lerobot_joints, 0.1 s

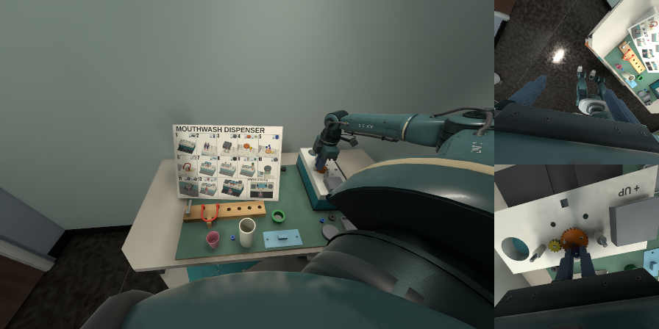R joints 67 90 -87 83 -88 71 -63, 347 -596 147, 0 -1 -100, -83 56 0, 14. L joints -16 146 43 76 142 -110 26, 392 278 620, 0 0 -100, 0 -100 0, 110. Torso joints 485. Base. Head -35 42. Camera 98 -48 620, 61 -43 -67, -57 -82 0
{"right_j1.pos": 67.1, "right_j2.pos": 90.1, "right_j3.pos": -86.6, "right_j4.pos": 83.2, "right_j5.pos": -87.9, "right_j6.pos": 70.6, "right_j7.pos": -63.4, "right_grip.pos": 13, "left_j1.pos": -16.4, "left_j2.pos": 146.3, "left_j3.pos": 42.9, "left_j4.pos": 76.1, "left_j5.pos": 141.7, "left_j6.pos": -110.0, "left_j7.pos": 26.3, "left_grip.pos": 100, "t1.pos": 485.0, "forward.pos": 0.0, "left.pos": 0.0, "turn_left.pos": 0.0, "pan.pos": -35.0, "tilt.pos": 42.0}

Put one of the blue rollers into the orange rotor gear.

{"right_j1.pos": 67.2, "right_j2.pos": 90.2, "right_j3.pos": -86.6, "right_j4.pos": 83.3, "right_j5.pos": -87.9, "right_j6.pos": 70.6, "right_j7.pos": -63.3, "right_grip.pos": 26, "left_j1.pos": -16.4, "left_j2.pos": 146.3, "left_j3.pos": 42.9, "left_j4.pos": 76.1, "left_j5.pos": 141.7, "left_j6.pos": -110.0, "left_j7.pos": 26.3, "left_grip.pos": 100, "t1.pos": 484.9, "forward.pos": 0.1, "left.pos": 0.0, "turn_left.pos": 0.0, "pan.pos": -34.9, "tilt.pos": 42.0}
